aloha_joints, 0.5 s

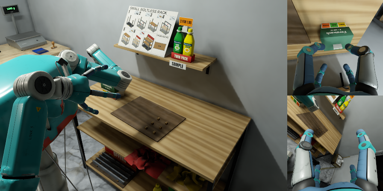R joints 69 40 -18 127 82 -78 111, 373 -33 560, 31 83 -46, 94 -33 4, 126, tips 0 -73 123, 72 0 123, 0 72 123, -72 0 123. L joints 48 35 118 127 -38 -100 -124, 18 701 243, 4 50 -87, -92 -31 -22, 69, tips 0 41 123, 41 0 123, 0 -41 123, -41 0 123. Torso joints 563. Base. Camera 675 -564 905, -25 81 -52, 96 28 -1
[0.830, 0.609, 2.052, 2.214, -0.672, -1.752, -2.168, 0.55, 0.000, 0.041, 0.123, 0.041, 0.000, 0.123, 0.000, -0.041, 0.123, -0.041, 0.000, 0.123, 1.199, 0.697, -0.315, 2.219, 1.436, -1.354, 1.929, 1.00, 0.000, -0.073, 0.123, 0.072, 0.000, 0.123, 0.000, 0.072, 0.123, -0.072, 0.000, 0.123, 0.563, 0.000, 0.000, 0.000]

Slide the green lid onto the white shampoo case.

[0.915, 0.493, 2.144, 2.494, -0.471, -1.721, -2.304, 0.55, 0.000, 0.042, 0.123, 0.042, 0.000, 0.123, 0.000, -0.042, 0.123, -0.042, 0.000, 0.122, 1.199, 0.698, -0.313, 2.217, 1.439, -1.354, 1.927, 1.00, 0.000, -0.073, 0.123, 0.072, 0.000, 0.123, 0.000, 0.072, 0.123, -0.072, 0.000, 0.123, 0.562, 0.000, 0.000, 0.000]
